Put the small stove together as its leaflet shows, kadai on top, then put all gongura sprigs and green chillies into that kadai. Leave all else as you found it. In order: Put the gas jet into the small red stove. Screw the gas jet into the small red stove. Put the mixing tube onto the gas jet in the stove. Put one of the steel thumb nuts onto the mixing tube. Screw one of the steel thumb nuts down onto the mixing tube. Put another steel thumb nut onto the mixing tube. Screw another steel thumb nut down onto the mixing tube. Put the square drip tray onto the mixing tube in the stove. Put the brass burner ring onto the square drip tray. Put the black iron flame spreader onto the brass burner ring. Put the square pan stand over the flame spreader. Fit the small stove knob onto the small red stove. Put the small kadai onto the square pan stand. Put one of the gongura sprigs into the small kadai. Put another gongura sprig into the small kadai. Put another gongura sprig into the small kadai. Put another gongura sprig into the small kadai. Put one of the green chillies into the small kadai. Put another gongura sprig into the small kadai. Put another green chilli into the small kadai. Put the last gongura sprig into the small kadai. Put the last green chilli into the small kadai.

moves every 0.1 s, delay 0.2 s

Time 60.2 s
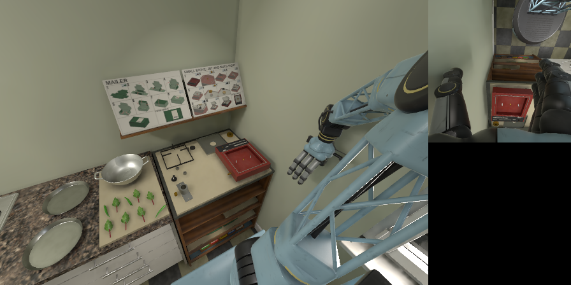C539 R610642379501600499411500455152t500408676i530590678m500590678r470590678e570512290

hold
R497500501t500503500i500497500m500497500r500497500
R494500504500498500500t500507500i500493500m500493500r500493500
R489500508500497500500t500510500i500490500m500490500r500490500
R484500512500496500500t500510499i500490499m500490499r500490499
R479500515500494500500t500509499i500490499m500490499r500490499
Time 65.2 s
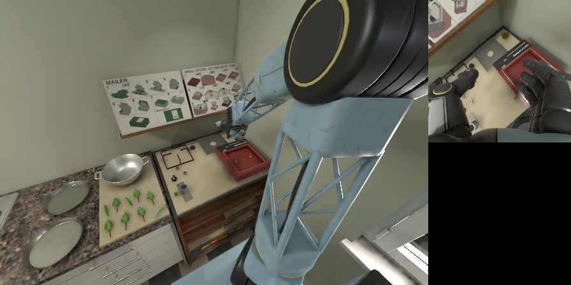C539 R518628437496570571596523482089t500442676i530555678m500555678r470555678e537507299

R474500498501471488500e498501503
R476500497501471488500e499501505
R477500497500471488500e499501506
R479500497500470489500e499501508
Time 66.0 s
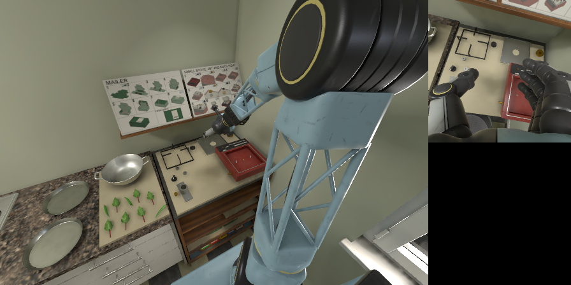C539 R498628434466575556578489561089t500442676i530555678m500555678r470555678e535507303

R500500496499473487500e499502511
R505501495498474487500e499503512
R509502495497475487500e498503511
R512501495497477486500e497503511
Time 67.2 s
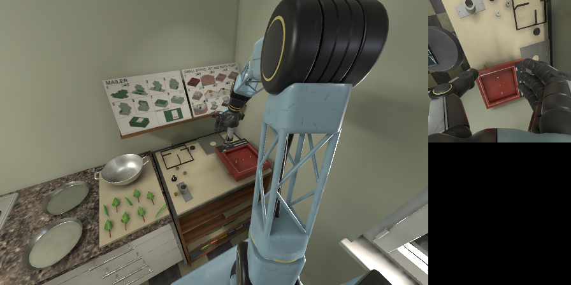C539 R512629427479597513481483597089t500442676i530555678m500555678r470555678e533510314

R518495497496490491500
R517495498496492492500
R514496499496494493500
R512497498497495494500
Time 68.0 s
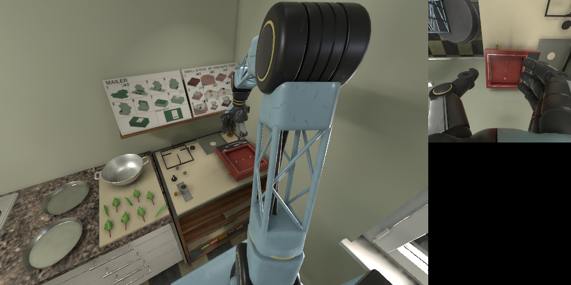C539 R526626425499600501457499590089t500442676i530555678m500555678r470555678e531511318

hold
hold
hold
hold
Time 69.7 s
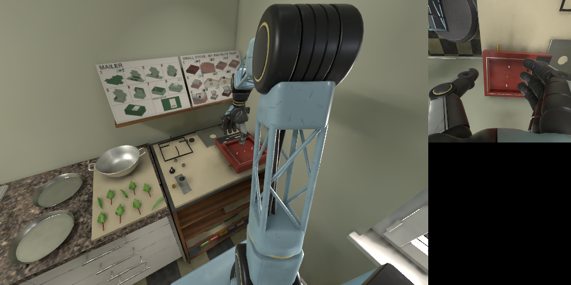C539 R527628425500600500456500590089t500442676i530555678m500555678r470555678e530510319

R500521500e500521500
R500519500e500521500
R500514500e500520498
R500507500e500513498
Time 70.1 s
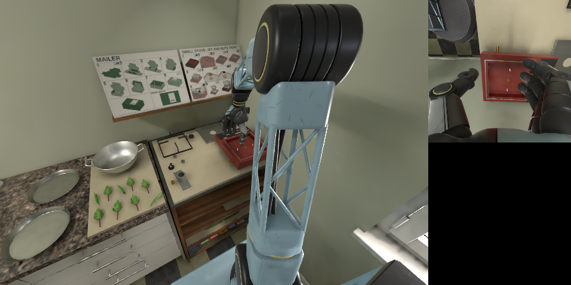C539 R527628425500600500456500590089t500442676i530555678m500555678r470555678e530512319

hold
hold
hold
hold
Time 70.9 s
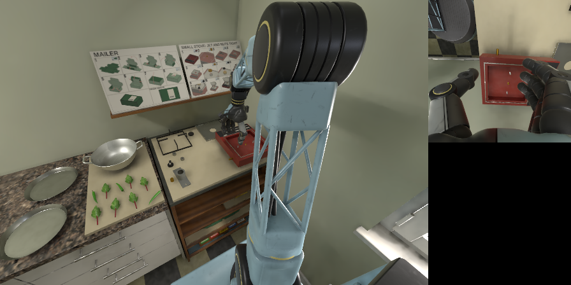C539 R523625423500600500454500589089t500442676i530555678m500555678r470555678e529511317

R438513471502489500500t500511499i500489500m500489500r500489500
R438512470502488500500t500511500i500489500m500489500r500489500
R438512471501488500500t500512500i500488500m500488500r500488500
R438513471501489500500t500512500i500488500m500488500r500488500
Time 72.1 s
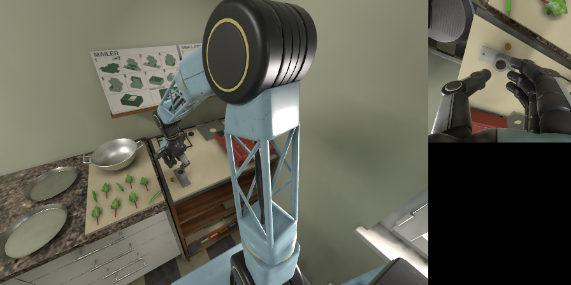C539 R452649389501600507421496561032t500470675i530526678m500526678r470526678e513511313

R486516494t500501500i500501500m500501500r500501500
Ri500501500m500501500r500501500
Rt500497501
hold
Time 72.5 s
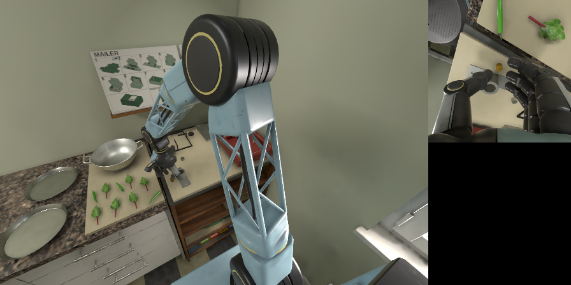C539 R442660385501600508418496557027t500474675i530525678m500525678r470525678e505515320

hold
hold
R502510502
R502519504
R502522504500499500500
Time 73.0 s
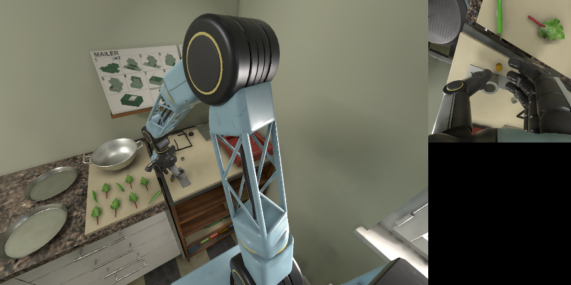C539 R442660385500600508418495557030t500472676i530525678m500525678r470526678e505515320

R501517502
R501513501
R500512501
R500508501
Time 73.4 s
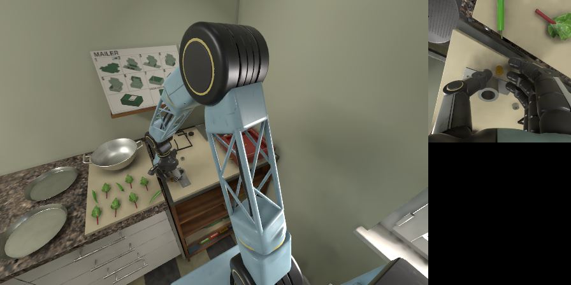C539 R443667387500600508418495556030t500472676i530526678m500525678r470526678e503517324

hold
Rt500502500i500497500m500497500r500497500
R500504501501500501500t500503500i500496500m500496500r500496500
Rt500503501i500496500m500496500r500496500
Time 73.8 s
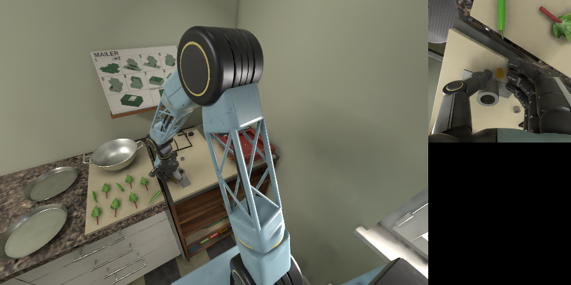C539 R443670387500600508417496556029t500473675i530525678m500525678r470526678e501518326

Rt500503501i500496500m500496500r500496500
R499504501i500496500m500496500r500496500
Rt500504500i500496500m500496500r500496500
Ri500496500m500496500r500496500
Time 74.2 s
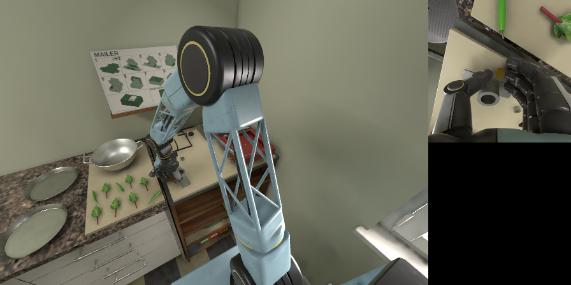C539 R443670387500600508417496556024t500474675i530521678m500521678r470522678e501518326

Rt500505500i500496500m500496500r500496500
Ri500496500m500495500r500496500
Ri500496500r500496500
Rt500505500m500497500
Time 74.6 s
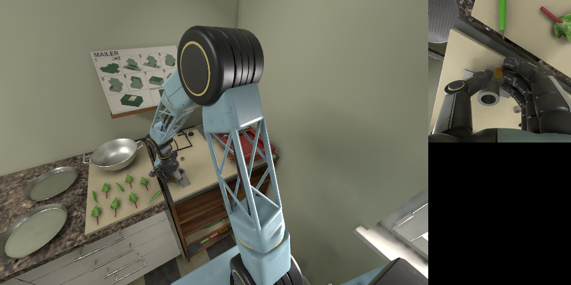C539 R443670387500600508417496556018t500475676i530516678m500516678r470516678e501518326

Rm500500499
Rt500503499m500499499
Rt500506498i500499499m500497499r500499499
Rt500508497i500498499m500496499r500498499
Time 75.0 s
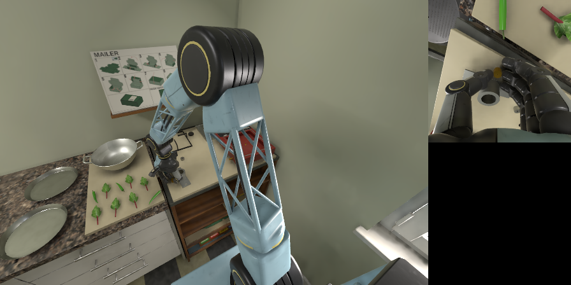C539 R443670387501600508417496556016t500475676i530513678m500515678r470513678e501518326

Rr500498499
R498504502
hold
hold
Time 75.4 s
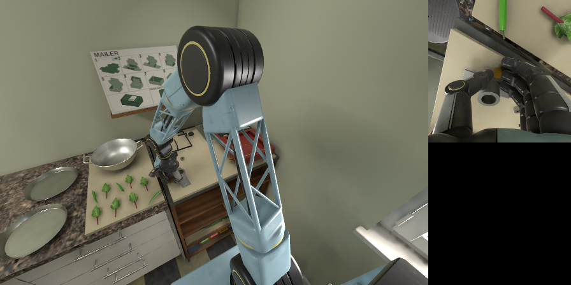C539 R443670387501600508417496556014t500476675i530511677m500514678r470511677e501518326

R498495501
R498484501
R500469499i500499500m500495498
R503458498m500493498r500499500
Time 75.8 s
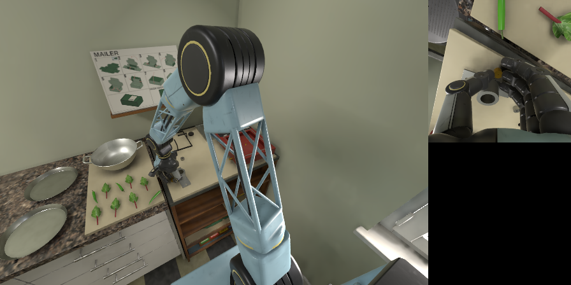C539 R443668387500600508417495556013t500478675i530511677m500515678r470511677e502518325

R513454504500501500500t500504499
R526457513
R542472524500502500500
R552489531500503500500t500505499i500499500
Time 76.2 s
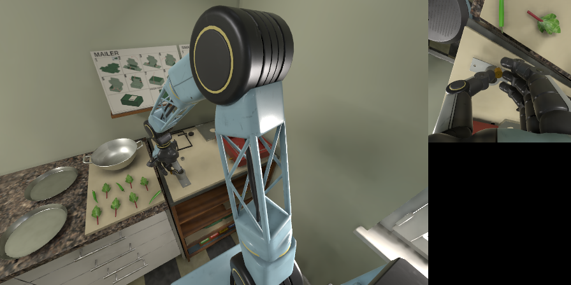C539 R445654387499600509418494557013t500478675i530510677m500515678r470511677e509513316

R557500534
R558501535500502500500
R558500535500503500500m500492497r500499500
R558500535500503499500
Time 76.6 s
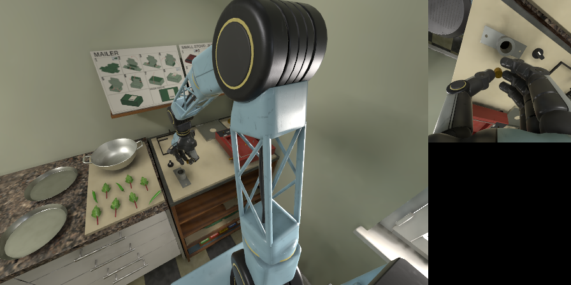C539 R464647399499600509420494559013t500478675i530510677m500515679r470510677e516511313

R557501534500503499500
R558501534501503499500
R558499534501503500500
R557500534501503500500
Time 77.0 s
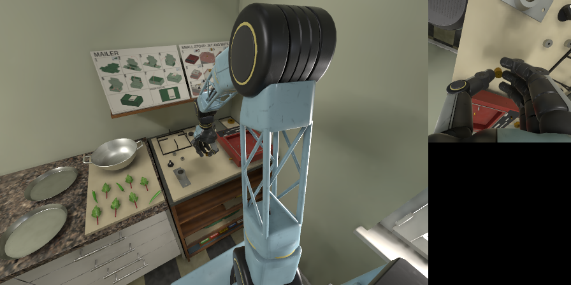C539 R488647413500600508422494562013t500478675i530509677m500515679r470510677e522512319

R557500535500503500500e518508521
R557500535500503499500e519509523
R558500534501503499500
R556500533
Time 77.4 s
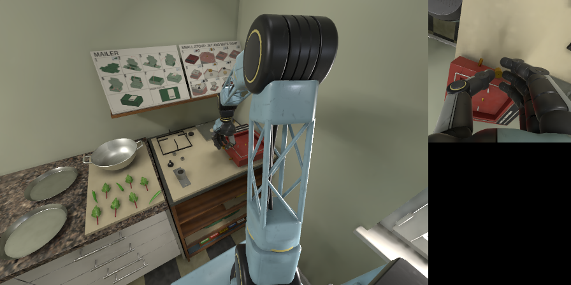C539 R515646430500600509425494566013t500478675i530509677m500515679r470509677e528514326

R553501531501502500500
R549502529500503500500
R538508523
R525514516501501499500
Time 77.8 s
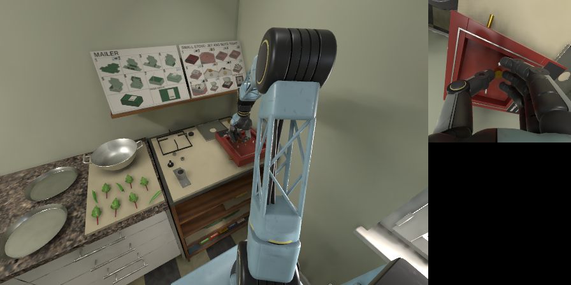C539 R538647444500600509427494568013t500478675i530509677m500515679r470509677e536519336

R514520508i500499500m500491497
R506520503
R502513501
hold
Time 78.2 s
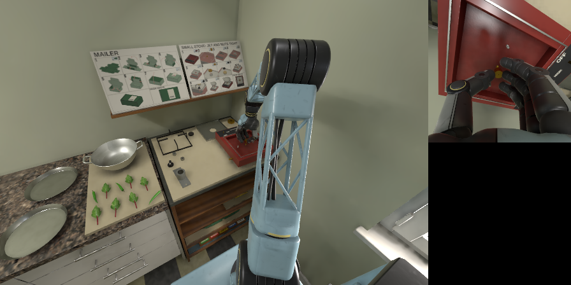C539 R548653450500600509428494569013t500478675i530509677m500515678r470509677e540524344

hold
hold
R500500500500500501500
R501501499500500504500
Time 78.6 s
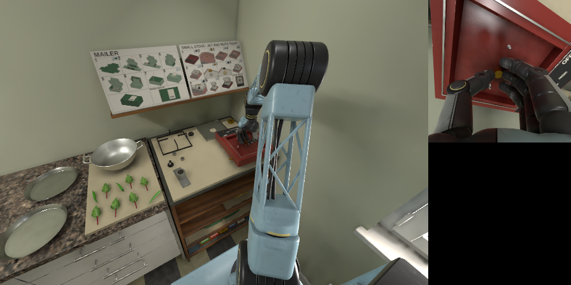C539 R548655450501600510428494569013t500478675i530508677m500515678r470509677e541525346

R502501499500501507500
R501502499500501506500
R500502500
R499503500
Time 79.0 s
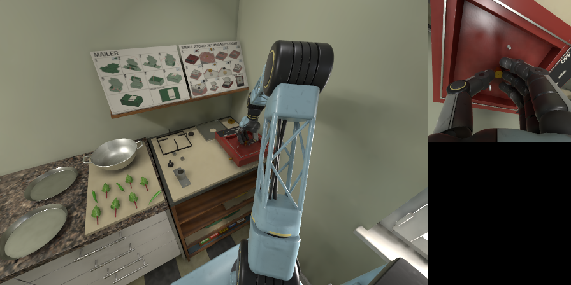C539 R549656450495599509429489570013t500478675i530508677m500515678r470509677e543525346

R500503500
R500504500
R500504499
hold
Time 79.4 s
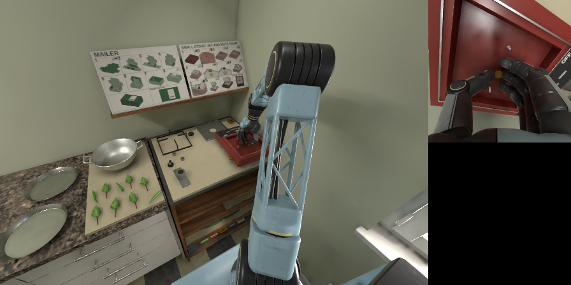C539 R548657450493599509430489570013t500478675i530508677m500515679r470509677e544526346

R500501499
Rm500490496r500499500
hold
R500500500
hold
hold
hold
R500500500
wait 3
Rt500504499
Rt500502500m500495499
Rt500500499m500500501
Rt500499500i500501500m500501500r500501500
hold
Rt500499500i500502500m500501499r500502500
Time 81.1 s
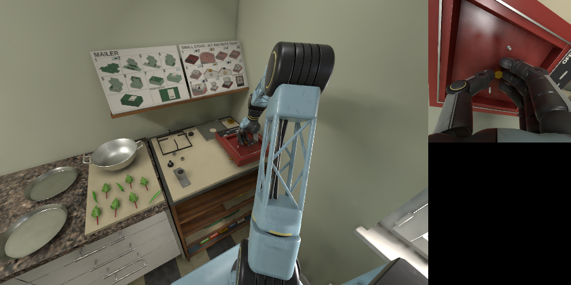C539 R548658450493599509430489570014t500478676i530508677m500515679r470509677e545526347

Rt500498500i500503500m500502499r500503500
Rt500494500i500507500m500506499r500507500
Rt500492500i500513501m500509500r500513501
Rt500494500i500513501r500513501
Rt500497500r500509501
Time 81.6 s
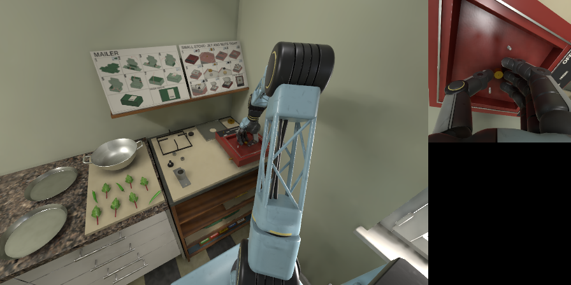C539 R548658450493599509430489570023t500474676i530514677m500520678r470514677e545526347

Rt500500501
Rt500502500
hold
Rt500502500
Ri500501500
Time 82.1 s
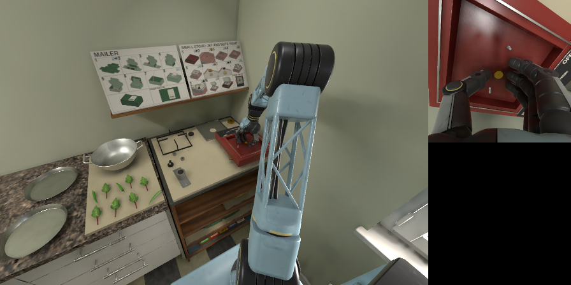C539 R548658450493599509430489570031t500471676i530525678m500526678r470525678e545526347

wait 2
R500501492499499499500
R499503479496499498500
R501503481496499499500
R504502496
R507502508499500500500
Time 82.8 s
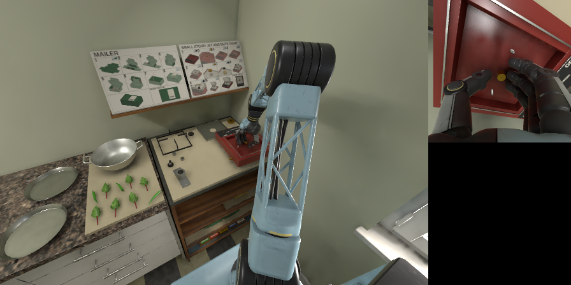C539 R548658446495600507429491570030t500473676i530526678m500526678r470525678e544525345

R510502511m500498499
R513502510
R515502509m500495498
R505501513m500493498
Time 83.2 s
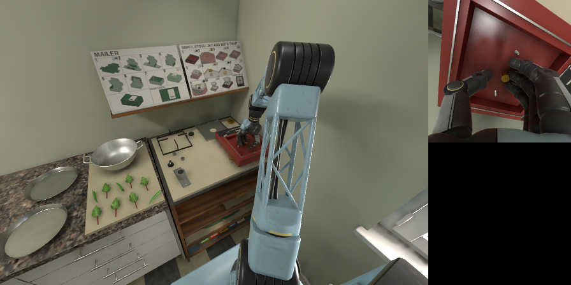C539 R551658446495600505428493569033t500473676i530525678m500530679r470526678e545526347

R488501521t500498500m500492498
R479502518m500496499
R482502505t500499500m500500501
R489501493m500502501
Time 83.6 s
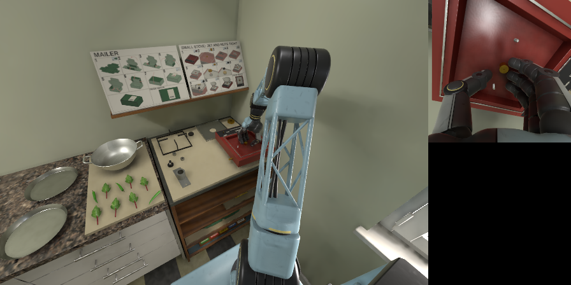C539 R551658452495600505429493570029t500472676i530525678m500525677r470525678e545529351

R488501489
R486502490
R484502492t500503500
R495502487t500505500
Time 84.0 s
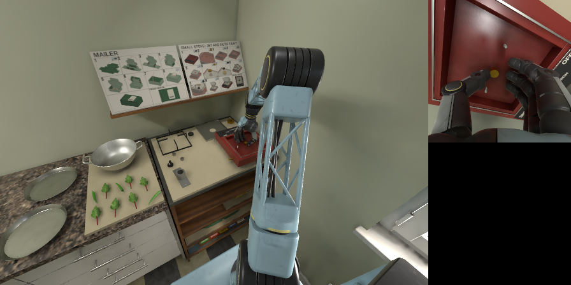C539 R546658452495600505429493570032t500469676i530526678m500525678r470525678e542528350

R512502479
R522502482t500503500
R518501495t500500501i500497500
R513502506t500499500i500487498
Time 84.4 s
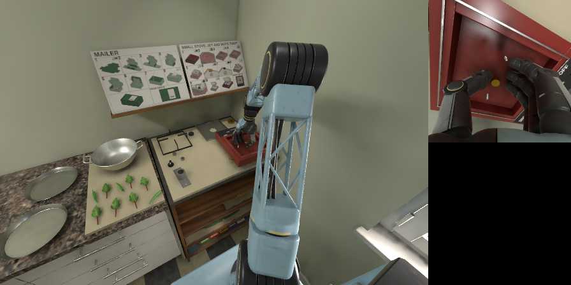C539 R545658446495600505429493570028t500474675i530528678m500525678r470525678e542525346

R511501509i500488498
R513501510t500497500i500496499
R515501509i500501500m500495499
R504501513
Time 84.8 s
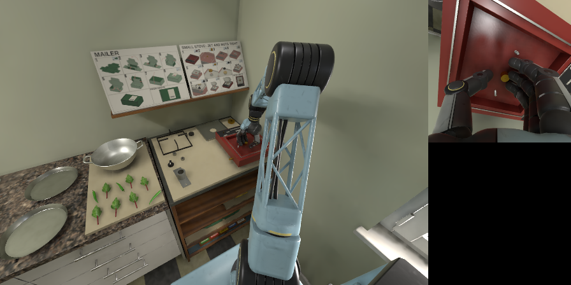C539 R551658447495600505429493570032t500474676i530525678m500529679r470525678e545526347

R487501521t500497501m500493498
R479501517t500498501m500497499
R483502504m500500501
R489502492m500501500
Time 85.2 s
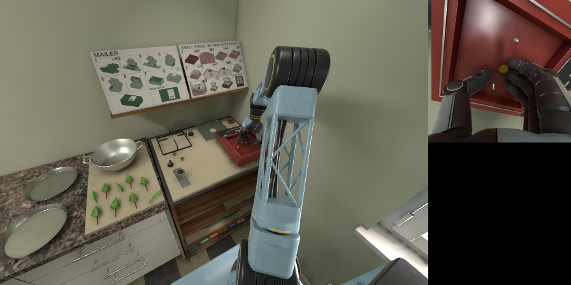C539 R551658453495600505429493570030t500472676i530525678m500525678r470525678e545529351

R488502489t500501500m500501500
R486502490
R485502492t500503500
R494503487t500504499
